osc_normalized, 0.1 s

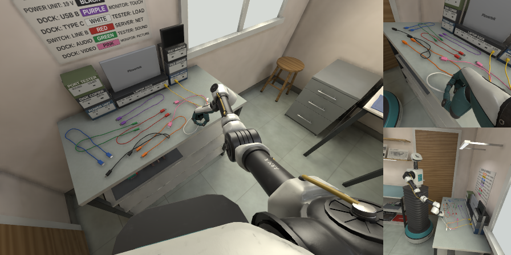R 563 -169 825, -30 25 -92, 64 77 -1, 0, tips 18 37 107, 20 49 108, 7 45 63, -10 43 56, -22 42 51. Base. Head -13 52. Camera 72 -20 1490, 58 -13 -80, -22 -98 0

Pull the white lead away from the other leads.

[-0.022, -0.031, 0.006, 0.002, 0.002, 0.014, 0.99, 0.000, 0.007, -0.006, 0.000, -0.006, 0.000, 0.000, 0.000, 0.000, 0.000, 0.000, 0.000, 0.000, 0.000, 0.000, 0.000, 0.000, 0.000, 0.000, 0.000]
